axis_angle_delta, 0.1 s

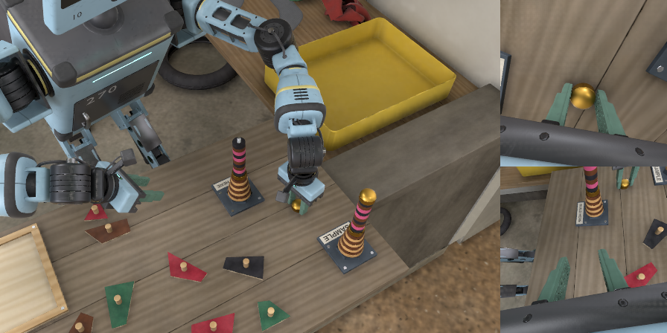R 487 -148 187, 0 70 -71, 100 0 0, 41. L 657 154 17, 0 2 -100, -100 1 0, 33. Base. Camera 1081 -412 1033, -46 43 -78, 67 74 1

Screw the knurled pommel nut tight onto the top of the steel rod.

left position: 0.0 0.0 1.0; gripper: 2.3
base: 0.0 0.0 0.0
